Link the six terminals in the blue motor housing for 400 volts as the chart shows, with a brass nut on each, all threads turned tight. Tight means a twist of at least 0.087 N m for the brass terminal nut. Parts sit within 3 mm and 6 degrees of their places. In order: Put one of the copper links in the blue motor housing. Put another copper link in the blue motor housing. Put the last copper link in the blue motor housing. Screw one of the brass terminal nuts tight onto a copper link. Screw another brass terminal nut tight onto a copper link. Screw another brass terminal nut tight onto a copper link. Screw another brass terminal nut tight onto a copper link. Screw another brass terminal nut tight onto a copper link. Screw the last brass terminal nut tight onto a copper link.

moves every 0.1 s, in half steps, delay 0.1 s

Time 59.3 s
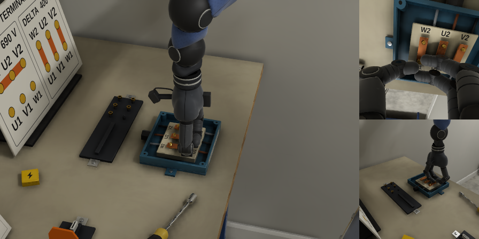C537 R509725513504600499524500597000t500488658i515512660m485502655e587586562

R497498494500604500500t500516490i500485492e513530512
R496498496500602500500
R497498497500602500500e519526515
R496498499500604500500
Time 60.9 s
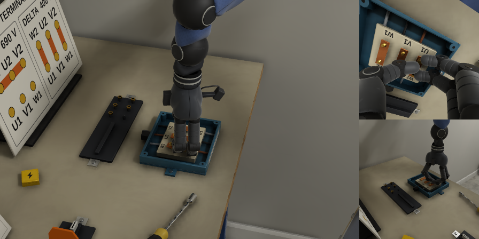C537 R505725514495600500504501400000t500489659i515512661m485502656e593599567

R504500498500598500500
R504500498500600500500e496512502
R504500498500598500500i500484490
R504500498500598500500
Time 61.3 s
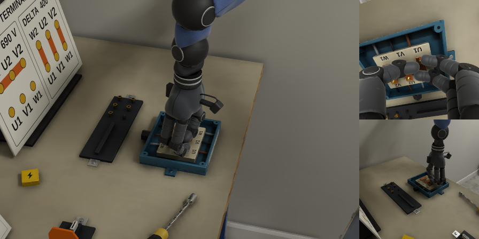C537 R506725515496600503438500421000t500489659i515512661m485502656e592602568

R504498496500600500500e497512503
R504498496500598500500
R504498496501598501500
R503498494501600501500e497516503
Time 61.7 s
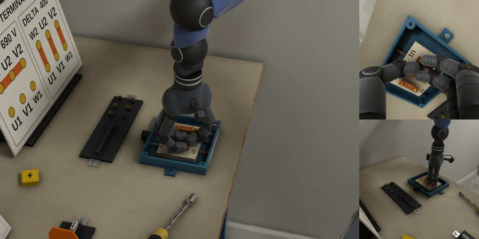C537 R507725516499600504402500480000t500489659i515512661m485502656e591604568

R503500494500592500500e491490495
R503500494500578500500e488458486
R500500494500556500500e490466488
R498500496501528499500
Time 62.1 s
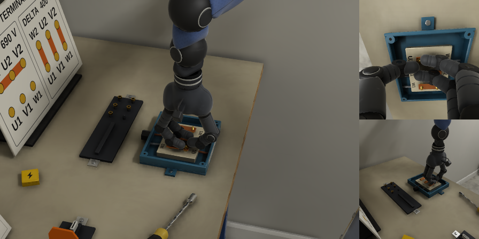C537 R508725515501600504409499542000t500489660i515511661m485501656e590601567

hold
hold
Rt500512492i500488493m500497498
R497498497499496499500t500504498i500496498m500499500
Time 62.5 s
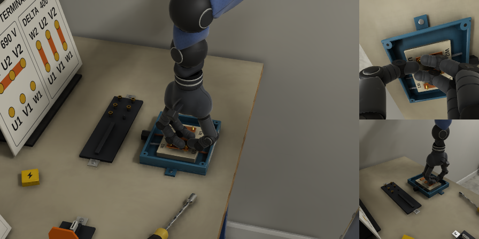C537 R509725515501600504415499553000t500489660i515511661m485501656e590599566

R496494499499466499500t500499500i500501500m500501500
R494490500500430497500t500498500i500503500m500502500e498486496
R493490499500408497500t500496499i500504499m500504499e497484494
R493494496500404500500t500495500i500505500m500505500e500486494
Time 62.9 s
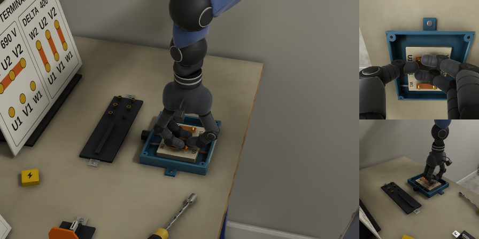C537 R508724515501600505403500523000t500487660i515513661m485503656e590597566

R494498497500402500500t500497499i500501499m500508502e507490498
R494496497500400500500m500508503
R496498496500400500500m500506503e508492500
R497498494500400500500m500504502
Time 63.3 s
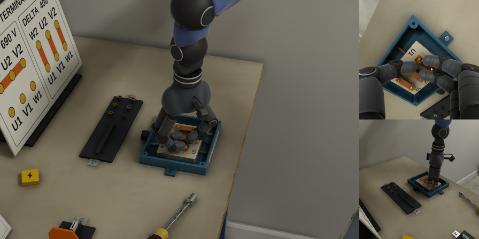C537 R506724515498600504411500454007t500484659i515515661m485511658e590594565

R497498492500400500500t500501500e504492498
R497496492499398499500i500499500m500501501e504492498
R498496493500400500500e506488497
R500498492500400500500
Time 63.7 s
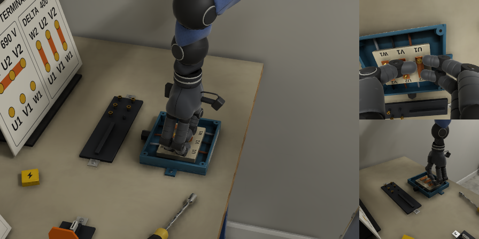C537 R505724514496600502464500407007t500484659i515515660m485514660e591591564

R501498490500400500500
R500498492500402500500e504490498
R501498493500400500500
R504496493500400500500e500486494
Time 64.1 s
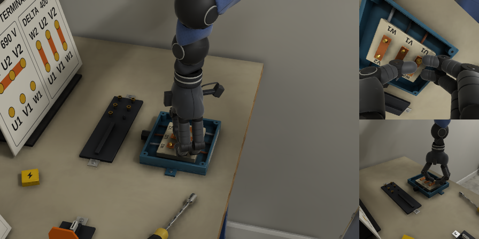C537 R505724513496600499535501406007t500485659i515514660m485514660e591589564

R505496491499402499500e497486494
R504496493499402499500e497484494
R504498496500400500500e496484493
R506498497500400500500
